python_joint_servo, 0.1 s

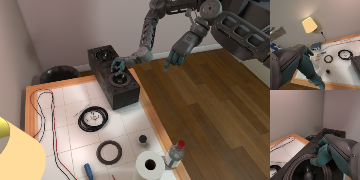R joints 75 28 -102 86 -155 80 -25, 671 -153 158, 55 18 -81, 38 -92 5, 13, tips 15 28 125, 15 68 125, 6 44 74, -10 40 66. L joints 112 50 -90 118 -110 97 -87, 521 185 467, 8 -5 -100, -89 -46 -5, 72, tips 15 12 123, 15 -106 124, 6 -44 75, -10 -40 66. Torso joints 467. Base. Camera 901 673 937, -28 -62 -73, -94 34 8
right.servo_j([1.309, 0.483, -1.777, 1.496, -2.710, 1.403, -0.438])
right.gripper.move(0.013)
right.move_thumb(0.015, 0.028, 0.125)
right.move_index(0.015, 0.068, 0.125)
right.move_middle(0.006, 0.044, 0.074)
right.move_ring(-0.010, 0.040, 0.066)
left.servo_j([1.948, 0.865, -1.569, 2.054, -1.920, 1.688, -1.517])
left.gripper.move(0.072)
left.move_thumb(0.015, 0.012, 0.123)
left.move_index(0.015, -0.106, 0.124)
left.move_middle(0.006, -0.044, 0.075)
left.move_ring(-0.010, -0.040, 0.066)
torso.move(0.467)
base.move(0.000, 0.000, 0.000)

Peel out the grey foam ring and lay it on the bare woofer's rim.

right.servo_j([1.309, 0.482, -1.777, 1.495, -2.708, 1.403, -0.439])
right.gripper.move(0.006)
right.move_thumb(0.015, 0.032, 0.125)
right.move_index(0.015, 0.063, 0.125)
left.move_index(0.016, -0.106, 0.124)
left.move_middle(0.006, -0.043, 0.075)
left.move_ring(-0.010, -0.041, 0.066)
